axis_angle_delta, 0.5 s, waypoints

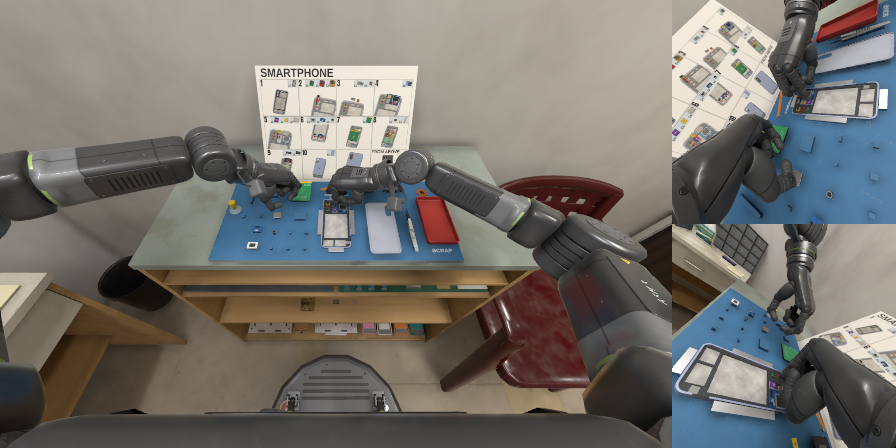R 509 -1 35, 9 33 -94, 25 91 34, 0, tips 21 45 80, 17 47 124, 6 44 75, -10 40 66, -23 39 60. L 495 130 52, 0 0 -100, -70 71 0, 7, tips 18 -31 107, 18 -63 108, 7 -43 74, -10 -40 66, -21 -39 60. Base. Head 0 50. Camera 89 1 496, 61 0 -79, 0 -100 0

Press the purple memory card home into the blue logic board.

right position: 0.1 0.1 -1.1; thumb: 0.0 0.0 0.0; index: 0.0 0.0 0.0; middle: 0.0 -0.1 0.1; ring: 0.0 0.0 0.0; little: 0.0 0.0 0.0
left position: 0.0 -0.1 0.0; thumb: 0.0 0.0 0.0; index: 0.0 0.0 0.0; middle: 0.0 0.0 -0.1; ring: 0.0 0.1 0.0; little: 0.0 0.0 0.0
base: 0.0 0.0 0.0
head: -0.1 -0.1
